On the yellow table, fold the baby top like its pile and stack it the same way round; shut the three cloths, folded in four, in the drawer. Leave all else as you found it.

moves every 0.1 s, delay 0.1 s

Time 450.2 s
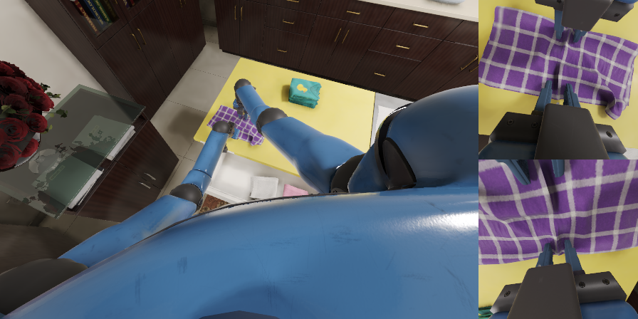C565 R507703413503600509409499541026e525617341 L494701386520585550591502459026e458637286

hold
R498513505
L500509504
R498514506
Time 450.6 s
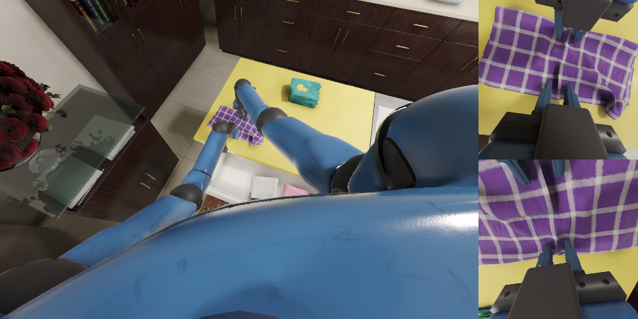C565 R507703413503600509409499541026e525617341 L494701386520584550591502459026e458637286

L499509503
hold
hold
hold
R498513505 L500510503
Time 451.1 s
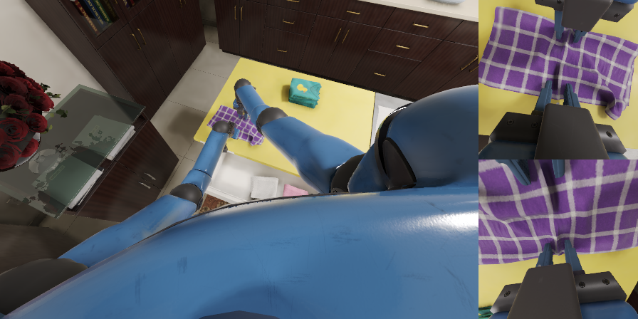C565 R507703413503600509409499541026e525616341 L494701386520584550591502459026e458637287

hold
R498514506
L499509503
hold
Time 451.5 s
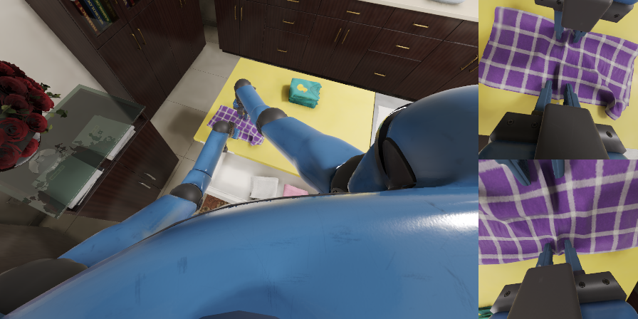C565 R507703413503600509409499541026e525617341 L494701386520584550591502459026e458637287

hold
hold
L499510503
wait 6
L499509503
hold
hold
L500510503
hold
hold
L499509503
hold
hold
L499510503
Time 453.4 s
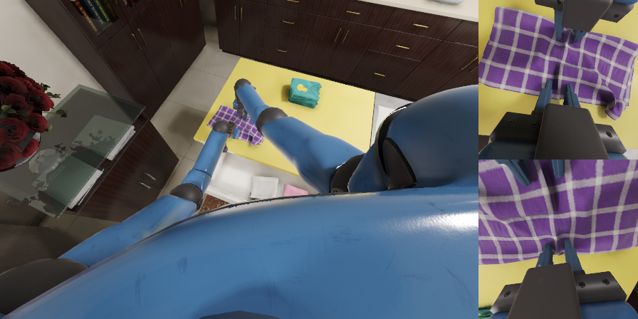C565 R507703413503600509409499541026e525616342 L494701386520584550591502459026e458637287

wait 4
L499509503
hold
hold
L500510503
hold
hold
L499509503
R498515505499500500495 L499509503499500501495
R498514505
L500510503
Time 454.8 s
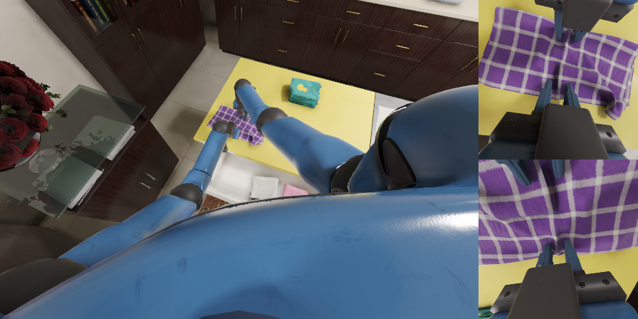C565 R507703413503600509409499541026e525616341 L494701386520585550591502459026e458637287

hold
R498514506
L499509503
R498514506498500500496 L499510503500500500496
hold
